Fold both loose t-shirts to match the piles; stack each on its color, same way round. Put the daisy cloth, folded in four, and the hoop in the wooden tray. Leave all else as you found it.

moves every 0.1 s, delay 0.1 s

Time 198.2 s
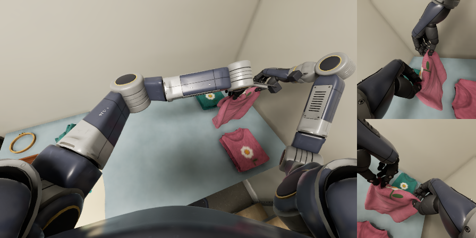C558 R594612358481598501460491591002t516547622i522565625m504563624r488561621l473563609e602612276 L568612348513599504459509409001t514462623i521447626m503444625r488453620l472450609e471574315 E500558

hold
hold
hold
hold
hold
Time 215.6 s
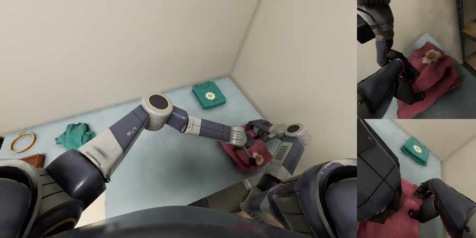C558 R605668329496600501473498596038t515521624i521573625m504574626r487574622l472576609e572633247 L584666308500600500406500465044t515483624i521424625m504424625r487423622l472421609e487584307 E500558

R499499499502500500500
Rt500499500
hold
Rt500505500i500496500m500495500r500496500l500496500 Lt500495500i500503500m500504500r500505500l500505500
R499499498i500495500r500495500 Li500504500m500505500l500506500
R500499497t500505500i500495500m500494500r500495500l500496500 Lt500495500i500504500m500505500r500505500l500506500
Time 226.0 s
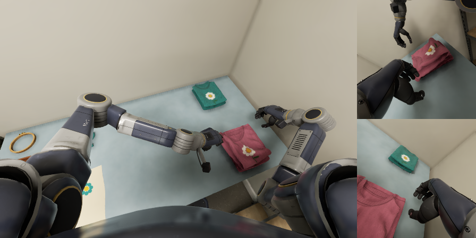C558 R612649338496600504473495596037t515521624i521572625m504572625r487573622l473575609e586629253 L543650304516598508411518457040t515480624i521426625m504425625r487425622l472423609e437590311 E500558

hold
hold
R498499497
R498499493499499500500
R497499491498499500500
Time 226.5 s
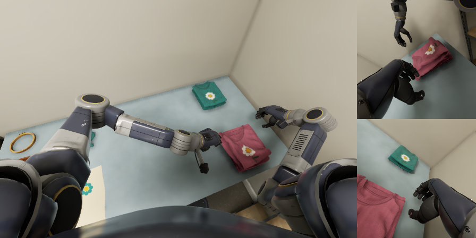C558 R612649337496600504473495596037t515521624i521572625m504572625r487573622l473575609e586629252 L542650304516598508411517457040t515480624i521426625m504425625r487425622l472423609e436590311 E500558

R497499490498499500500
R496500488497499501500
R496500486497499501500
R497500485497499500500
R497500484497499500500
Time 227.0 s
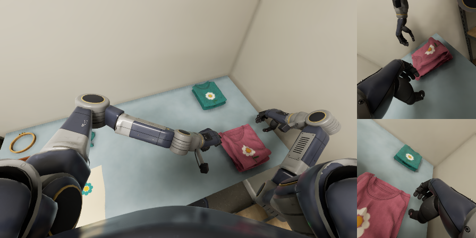C558 R611649331495600499471499596037t515521624i521572625m504572625r487573622l473575609e584630251 L542650304516598508411517457040t515480624i521426625m504425625r487425622l472423609e436590311 E500558

R497500482496498500500
R497501481495498500500
R498502480495498500500
R498502480495498500500
R500502480495498500500
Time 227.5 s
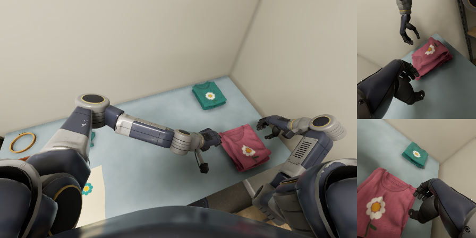C558 R610650321495600491468507594037t515521624i521572625m504572625r487573622l473575609e582631249 L542650304516598508411517457040t515480624i521426625m504425625r487425622l472423609e436590311 E500558

R501503480495497500500
R503504479496498500500
R505506479497499500500
R506509479
R506512479
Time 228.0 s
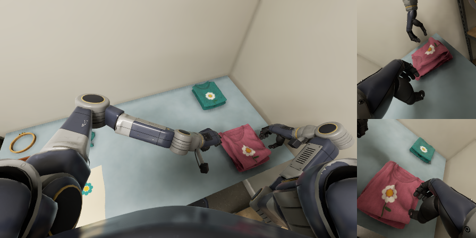C558 R612653310495599484465513593037t515521624i521572625m504572625r487573622l473575609e579632246 L542650304516598508411517457040t515480624i521426625m504425625r487425622l472423609e436590311 E500558

R504514482
R503516488
R501520494
R500523496
R501519495
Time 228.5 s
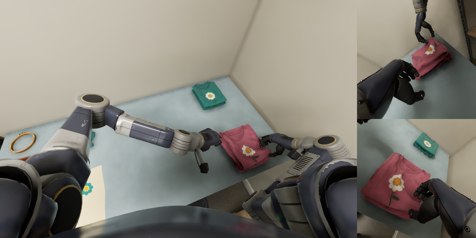C558 R614663304495599484465513593037t515521624i521572625m504572625r487573622l473575609e574633244 L542650304516598508411517457040t515480624i521426625m504425625r487425622l472423609e436590311 E500558

R502512492
R504507485
R507504478
R509503475
R508503475m500500501
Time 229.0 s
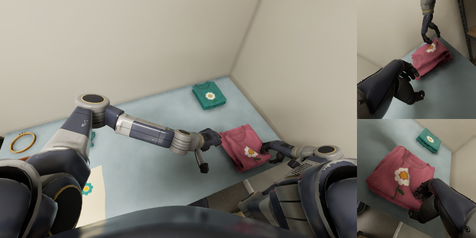C558 R617668296495599484465513593037t515521624i521572625m504573625r487573622l473575609e570634243 L542650304516598508411517457040t515480624i521426625m504425625r487425622l472423609e436590311 E500558

R505500481
R504494488
R503485493
R502476497
R501475499501501500500
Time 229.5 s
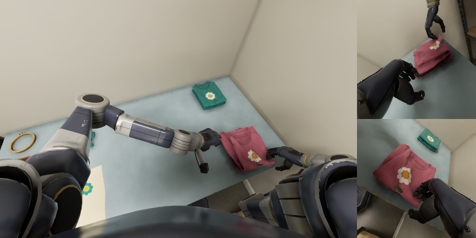C558 R620664289495599484465513593037t515521624i521572625m504573626r487573622l473575609e570634243 L542650304516598508411517457040t515480624i521426625m504425625r487425622l472423609e436590311 E500558

R501479501502502501500
R500482505503502502500
R501484509504502501500
R501486511504502501500
R501487513503502501500
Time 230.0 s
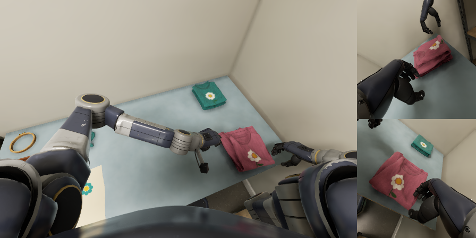C558 R621654293493599489468508594037t515521624i521572625m504572626r487573622l473575609e575633243 L542650304516598508411517457040t515480624i521426625m504425625r487425622l472423609e436590311 E500558

R501489514503502501500
R500491515503502501500
R500492514503502501500
R499493514e508498499
R499495513502501500500
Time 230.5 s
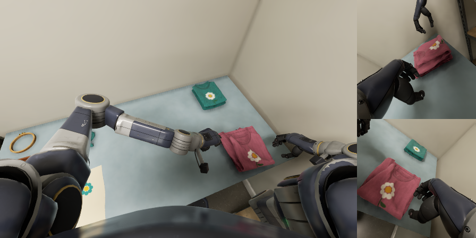C558 R621649301491599495471503596037t515521624i521572625m504572626r487573622l473575609e579632245 L542650304516598508411517457040t515480624i521426625m504425625r487425622l472423609e436590311 E500558

R500496511502501500500
R499496509502501501500
R499497507
R499498504501501500500
hold
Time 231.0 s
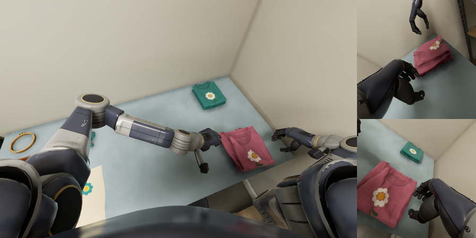C558 R621648307490599497473500596037t515521624i521572625m504572626r487573622l473575609e582631245 L542650304516598508411517457040t515480624i521426625m504425625r487425622l472423609e436590311 E500558

hold
hold
L500500501500500498500t500505500i500495500m500495500r500495500l500495500
L501500503501501497500
L501501505502501496500m500497500
L502501507502500495500
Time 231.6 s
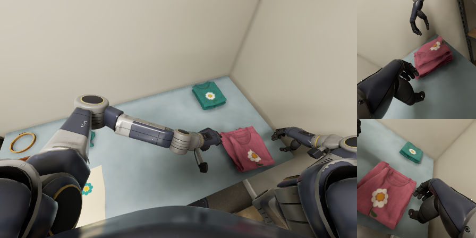C558 R621647307490599497473500596037t515521624i521572625m504572626r487573622l473575609e581631245 L543650305518598508411520458047t515484624i521422625m504421625r487421622l472419609e435590311 E500558

L503502509503500494500
L504502510504501493500
L504503511504501492500e492513490
L505504511504501491500
L506505510504501491500
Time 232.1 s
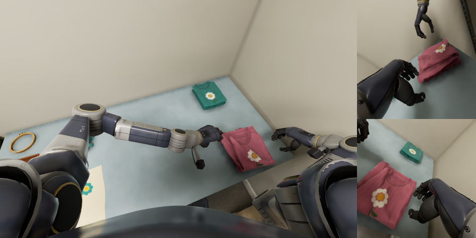C558 R621647307490599497473500596037t515521624i521572625m504572626r487573622l473575609e581631245 L545651310529595514414532461049t515485624i521421625m504421625r487420622l472418609e431596306 E500558

L506505509504501491500
L506506509504501491500
L506506508504501490500
L506506507504501490500
L507507506504501491500
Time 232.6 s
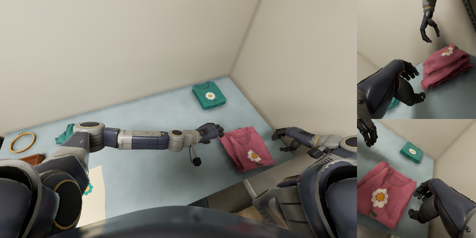C558 R621647307490599497473500596037t515521624i521572625m504572626r487573622l473575609e581631245 L550654316545587519420549465049t515485624i521421625m504421625r487420622l472418609e428609295 E500558

L507508506504501491500
L507508505504501491500
L507509505504501491500
L507510505504501491500
L508510504503502491500
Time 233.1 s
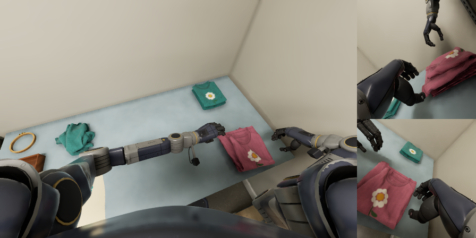C558 R621647307490599497473500596037t515521624i521572625m504572626r487573622l473575609e581631245 L555658320559577524429564471049t515485624i521421625m504421625r487420622l472418609e432624277 E500558

L507511503503501492500
L505511502503501493500
L503509501502501494500
L502506501502500496500
L501505501501500497500
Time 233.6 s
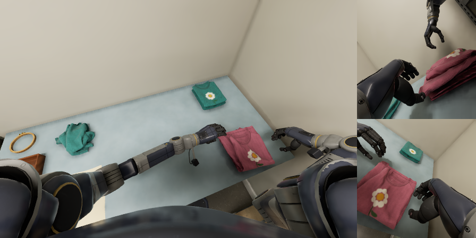C558 R621647307490599497473500596037t515521624i521572625m504572626r487573622l473575609e581631245 L559664322570567526438575477049t515485624i521421625m504421625r487420622l472418609e442631265 E500558

L500503500501500498500
L500500499
hold
hold
hold
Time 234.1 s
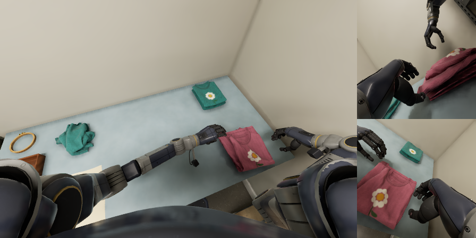C558 R621647307490599497473500596037t515521624i521572625m504572626r487573622l473575609e581631245 L560665322572564527440577478049t515485624i521421625m504421625r487420622l472418609e445632264 E500558

hold
L501499501
L503499502
L506500503
L508500504
L510500505
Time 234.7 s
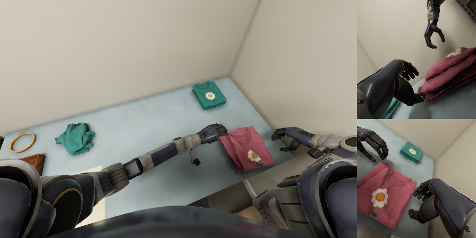C558 R621647307490599497473500596037t515521624i521572625m504572626r487573622l473575609e581631245 L562665324572564527440577478049t515485624i521421625m504421625r487420622l472418609e446631266 E500558

L512499505
L513498504
L512497504
L512497504
L512497504
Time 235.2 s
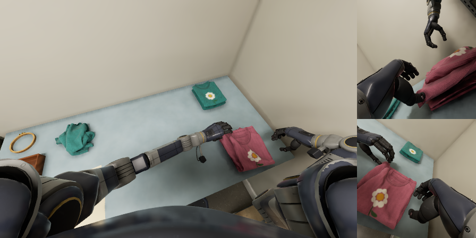C558 R621647307490599497473500596037t515521624i521572625m504572626r487573622l473575609e581631245 L569665327572564527440577478049t515485624i521421625m504421625r487420622l472418609e452630271 E500558

L512498504
L512499504
L511499503
L510499503
L508499502
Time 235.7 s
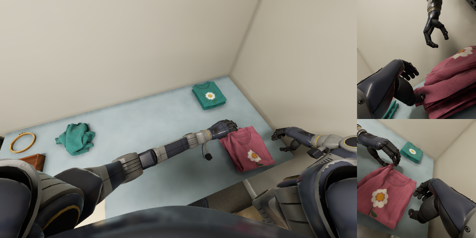C558 R621647307490599497473500596037t515521624i521572625m504572626r487573622l473575609e581631245 L576665329572564527440577478049t515485624i521421625m504421625r487420622l472418609e459628275 E500558

L505499501t500501500
L502499500t500501501
hold
hold
L498495500
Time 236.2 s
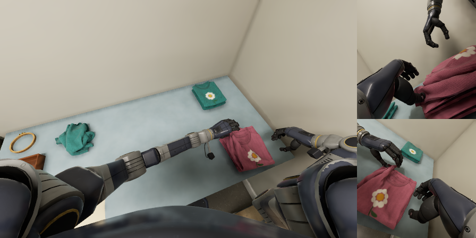C558 R621647307490599497473500596037t515521624i521572625m504572626r487573622l473575609e581631245 L578664330572564527440577478050t515486625i521421625m504421625r487420622l472418609e462627277 E500558

L498489501
L498484502
L498481501t500500499
L498483500498499503500
L498487498497499506500
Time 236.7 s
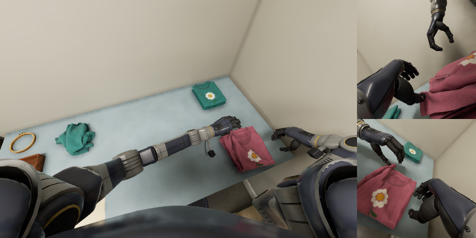C558 R621647307490599497473500596037t515521624i521572625m504572626r487573622l473575609e581631245 L577658331571565527439576477050t515486625i521421625m504421625r487420622l472418609e459627278 E500558

L495489497497499508500
L491490496497498508500
L487491493496498508500
L485492490496498509500
L482494489496498509500
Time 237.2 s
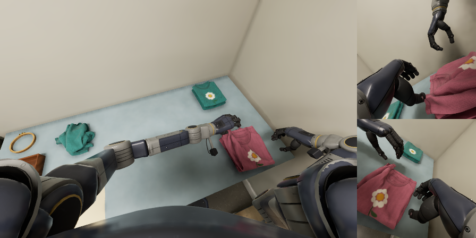C558 R621647307490599497473500596037t515521624i521572625m504572626r487573622l473575609e581631245 L573653329560576525430565470050t515486624i521421625m504421625r487420622l472418609e451622286 E500558

L479495487496498509500
L476496485496498509500
L475496483497499509500e480481517
L475497483497499509500e482483514
L477498485497499508500e485487509
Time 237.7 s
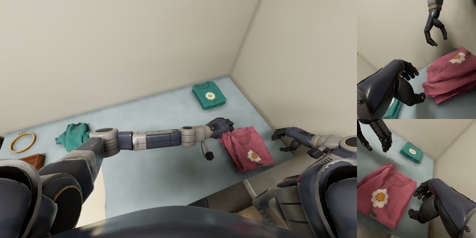C558 R621647307490599497473500596037t515521624i521572625m504572626r487573622l473575609e581631245 L561651321545587521421550464050t515486624i521421625m504421625r487420622l472418609e440614294 E500558

L482499487498499506500e488491505
L487499490498500504500
L493499494
hold
L500499498500500500500
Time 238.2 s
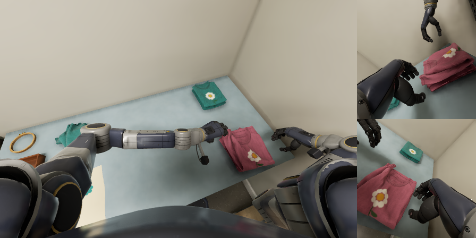C558 R621647307490599497473500596037t515521624i521572625m504572626r487573622l473575609e581631245 L553651316538591518418542461050t515486624i521421625m504421625r487420622l472418609e433610297 E500558

hold
hold
hold
hold
R497499503t500499500i500501500m500501499r500501500l500501500 L502500500500500501500t500495500i500505500m500505500r500505500l500505500
R495499508500499499500 L505500501499500502500
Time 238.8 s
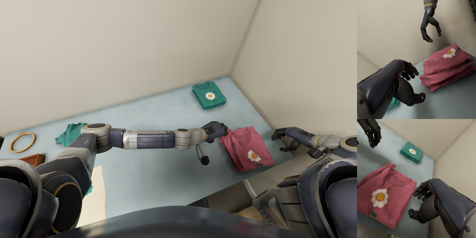C558 R621647307490599497473500596037t515521624i521572625m504572626r487573622l473575609e581631245 L553651316538591518418542461050t515486624i521421625m504421625r487420622l472419609e434610297 E500558

R493500512m500501500 L508499502498501504500t500499500i500500501m500501500
R491501515499499499500 L510499502498501505500t500492500i500503500m500501500
R488502518499498499500 L513499503498501506500t500498500i500501500
R488502520 L515499503497502507500t500494499i500505499m500503499
R488504520500499498500 L516499503497502508500t500502500i500499500m500501500
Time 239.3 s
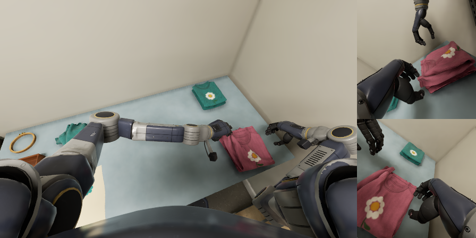C558 R617648315492600496470502596039t515520624i521573625m504574625r487574622l473576609e582631247 L559652317530594514414533461038t515479624i521426625m504425625r487425622l472423609e442603304 E500558

R488505520499498498500 L516499503497502508500i500499500
R489507518499498498500 L516500503497502508500
R490507516499498498500 L515500504497501508500
R491508514 L515501504497501508500e531474508
R492509512500498499500 L515501504496502508500
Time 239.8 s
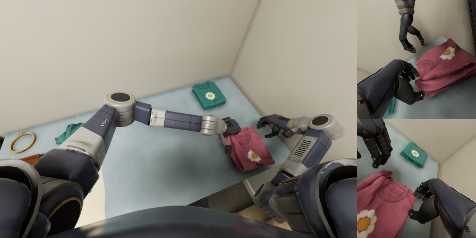C558 R611652326495600493467505594039t515520624i521573625m504574625r487574622l473576609e582630250 L568652319515599507409516462039t515480624i521426625m504426625r487425622l472423609e458590313 E500558

R493510510499498498500 L514501504496502508500
R495511508499498498500 L514502504497502507500
R496512506 L514504504498501506500
R497514504 L513507504498501504500
R497517502 L511513503499500502500
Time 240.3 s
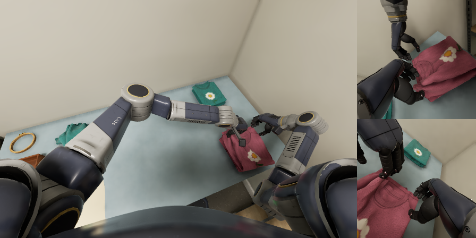C558 R609659331497600492465507593039t515520624i521573625m504574625r487574622l473576609e582630251 L576654322501600501406501465039t515480624i521426625m504426625r487425622l472423609e473581313 E500558

R498519501 L508519502
R499517500 L504520501
R499513499500500499500 L500516500
R498510499 L499512499e504504497
R499507499 L499509499
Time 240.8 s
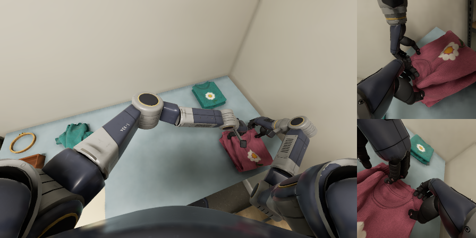C558 R609668331498600492465507593039t515520624i521573625m504574625r487574622l473576609e580631251 L579664323500600500407500464039t515480624i521426625m504426625r487425622l472423609e480586309 E500558

R499503499 L499504499
hold
hold
R499500499t500501500 Lt500496500i500504500m500504500r500504500l500504500
R499501499 Lt500495500i500505500m500505500r500505500l500505500
R499502499 Lm500505500r500505500l500505500
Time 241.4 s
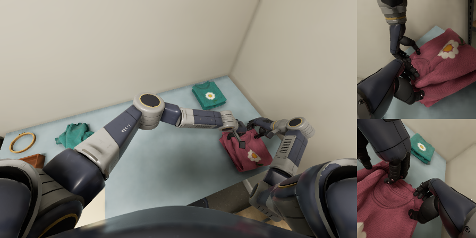C558 R609669332498600492465507593039t515520624i521573625m504574625r487574622l473576609e579631251 L579665323500600500407500464035t515478624i521428625m504428625r487427622l472426609e481586308 E500558

R499502499t500501501 Lt500496500i500505500m500505500r500505500l500505500
R499502499 L499500499t500497500i500504500m500505500r500505500l500505500
R499503499 Lt500497500i500505500m500505500r500505500l500505500
Lt500496500i500505500m500505500r500505500l500505500
R499503499 Lt500496500i500505500m500505500r500505500l501505500
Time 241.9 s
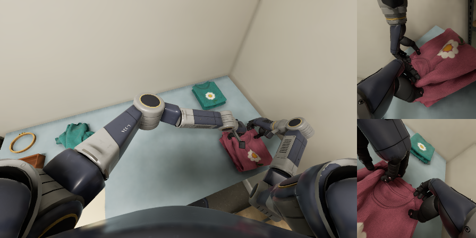C558 R609670332498600492465507593038t515520625i521573625m504573625r487574622l473576609e579631251 L579666324500600500407500464022t515473624i521435625m504436625r487435622l472434609e481586309 E500558

Rt500501499 Lt500496500i500505500m500505500r500505500l501505500
Lt500496500i500505500m500505500r500505500l500505500
L499499499t500496500i500505500m500505500r500505500l500505500
Lt500496500i500505500m500505500r500506500l500505500
Ri500500501 Lt500496500i500505500m500505500r500506500l500505500
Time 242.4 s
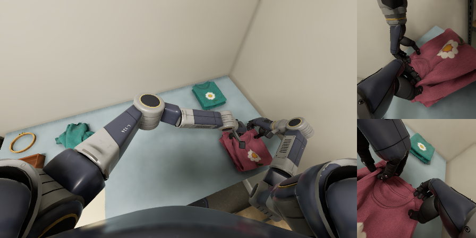C558 R609670332498600492465507593039t515520624i521573625m504573625r487574622l473576609e579631251 L579665324500600500407500464008t515467624i521443626m504444625r487443622l472442609e481586309 E500558

Lt500495500i500506500m500505500r500506500l500505500
Lt500495500i500506500m500506500r500506500l500505500
Lt500494500i500507499m500506500r500505500l500505500
Rt500502500 Lt500493499m500505499
Lt500490497i499506498m500504498
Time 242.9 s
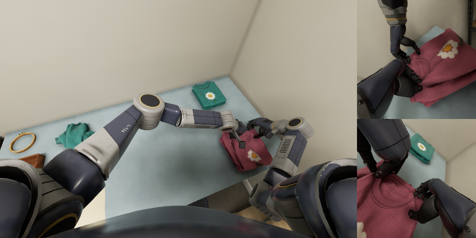C558 R609670332498600492465507593038t515520624i521573626m504573625r487574622l473576609e579631251 L579665324500600500407500464000t515465626i522449626m504451627r487452622l472450609e481586309 E500558

Lt502478492i498512495m501507496
Ri499501499 Lt504467485i497518492m501510494
Lt505464482i497520490m501511493
Lm502510494
Ri500501500
Rt499502500
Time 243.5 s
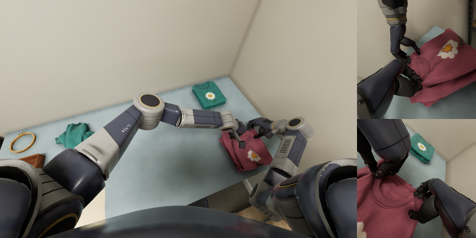C558 R609670332498600492465507593039t515520624i520573625m504573625r487574622l473576609e579631251 L579665324500600500407500464000t516462625i523449626m508452626r487453622l472451609e481586309 E500558

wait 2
R498503499t500502500m500500501 L498498499
R497503500i501501501 L496497499
R495503502 L494497500
R494503503t500503500m500501501 L492496501
R492503503 L492496501
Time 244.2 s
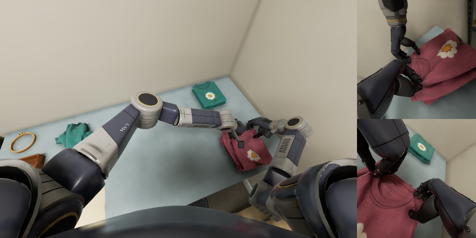C558 R608670333498600492465507593037t515520624i521572625m504572625r487574622l473576609e579631251 L577664324500600500407500464000t516462625i523449626m508451626r487453622l472451609e479586310 E500558

R492503503m500503501 L491498501
R491503504m500504501 L491499501
R491503504t501503500 L491500500
R491503504i500504500m500505501 L491501500
R492503503 L492501500
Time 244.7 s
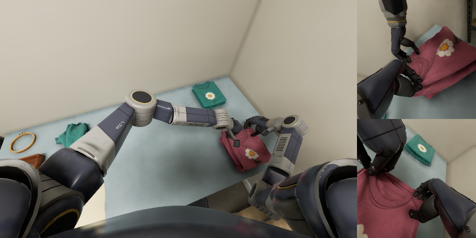C558 R605670335498600492465507594035t514521625i521571625m504571625r487574622l473576609e579631252 L573664325500600500407500464000t516462625i523449626m508451626r487453622l472451609e475586311 E500558

R493503502i500505500m500505501 L493501501
R494503502t502501500i500505501 L495502500
Rm500505501
hold
L499499500
Ri501505501m500505502
hold
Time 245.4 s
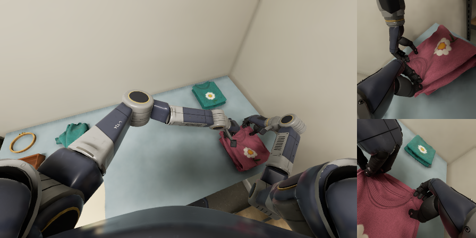C558 R604670336498600492465507593037t515521625i521573625m504573625r487574622l473576609e579632252 L571665325500600500407500464000t516462625i523449626m508451626r487453622l472451609e472587312 E500558

Rt502500499
hold
L499499501
Rt501499500
Ri500505500
hold
Rt501499501
hold
Rt501499501 L500500499
R497501499 L501501498
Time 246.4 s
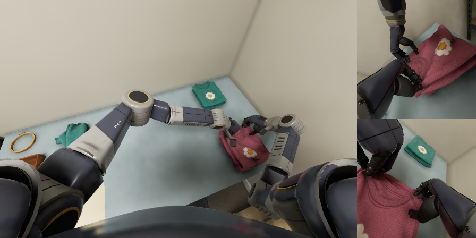C558 R604670336498600493465506594038t515521624i521574625m504573625r487574622l473576609e578632252 L571665325500600500407500464000t516462625i523449626m508451626r487453622l472451609e472586312 E500558

R498500498t501498500i500504500 L503502497
R498499498i500503500 L504502497
R498498498t500498500i500501500 L503501497
Rm501503500 L501500498
Rt499501500i500501500m500500499r500497500l500497500
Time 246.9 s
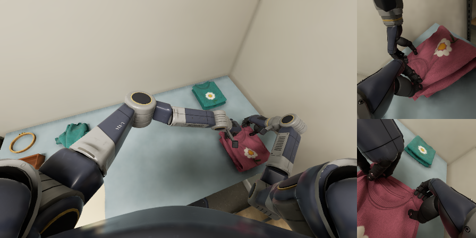C558 R603669336498600492465507593042t516520624i521577625m504576626r487574622l473576609e578632252 L572666324500600500407500464000t516462625i523449626m508451626r487453622l472451609e474587311 E500558

R499499499t500507499i500497500m500496499r500496500l500496500
Rt500512498i500494499m500494499
Rt501515497i500492499m500494499
Rt500509498m500495499r500498500l500497500
Rt500502500i500498500r500497500l500496500 L499499498
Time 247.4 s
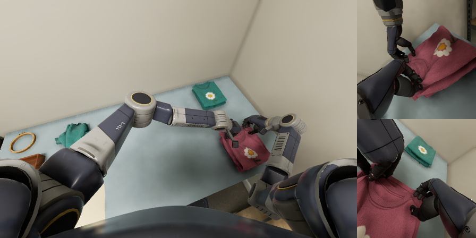C558 R603669335498600492465507593022t516533622i521570624m504570625r487570622l472572609e578632252 L572666324500600500407500464000t516462625i523449626m508451626r487453622l472451609e474587311 E500558

Rt499497501m500498500r500496500l500496500
Rt500496502
Rt500496501i500501500r500497500l500498500
Rt500497501i500501501
Rl500498500
Rt500498501m500500501
R499498499t500499500m500499501r500499500 Lt503470486i496516492m497508495r500497500l500497500
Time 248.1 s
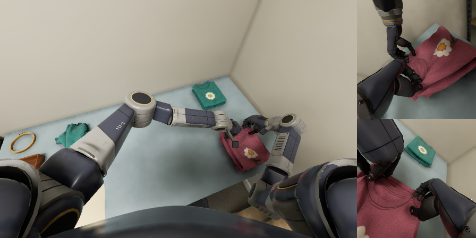C558 R603669335498600492465507593025t515529624i521570625m504567625r487564622l472566609e578632252 L572666324500600500407500464000t516462625i523449626m508451626r487453622l472451609e474587311 E500558

R499497499 Lt500490495i498498500m497496499r499487501l498489501
R499496499i500499500r500498500l500499500 L498500498t499510499i499485500m498482499r498475502l499478501
R499496499r500499500 Lt499517500i498481500m499479500r500483500l500483500
R499496499 L498499498t500521501i498483500m499483500r502492499l501490499
R499495499 L498499498t500511500i499490499r502495498l502493499
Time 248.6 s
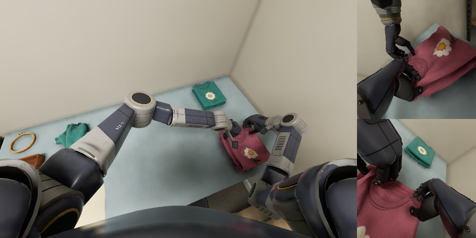C558 R603668335498600492465507593025t515528624i521569625m504566625r487563622l472565609e579631252 L572666324500600500407500464025t515473624i522433626m504432626r486432623l471431610e474587311 E500558

R499495499t500492501i500504500m500507500r500509500l500511500e505498499 L497499499t500503500i499497499
R499496499
R500496499t500494500r500509500 L498499499
R499495499 L498499498
R499495499
